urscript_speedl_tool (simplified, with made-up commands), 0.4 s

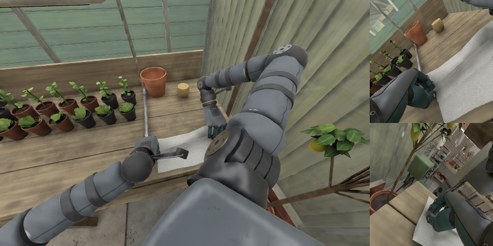R 142 451 309, 7 98 -19, 33 -20 -92, 0, tips 16 43 122, 20 58 125, 4 57 125, -13 53 122, -28 54 109. L -111 448 212, -1 100 5, 23 6 -97, 0, tips 17 -45 121, 22 -58 125, 4 -57 124, -12 -53 122, -28 -55 109. Camera 467, 0 77 64, 100 0 0

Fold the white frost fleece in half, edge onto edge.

right: speedl(in_tool([0.001, 0.019, 0.009, 0.27, 0.00, 0.01]), a=5)
right: rq_move(227)
right: set_thumb([-0.006, -0.054, 0.016])
right: set_index([0.003, 0.034, 0.010])
right: set_middle([-0.001, 0.020, 0.006])
right: set_ring([0.002, 0.021, 0.001])
right: set_little([0.001, 0.018, 0.000])
left: speedl(in_tool([-0.001, 0.008, 0.005, -0.06, -0.01, 0.01]), a=5)
left: rq_move(227)
left: set_thumb([-0.006, 0.057, 0.019])
left: set_index([0.000, -0.033, 0.011])
left: set_middle([-0.001, -0.019, 0.006])
left: set_ring([0.000, -0.021, 0.000])
left: set_little([0.000, -0.019, 0.000])
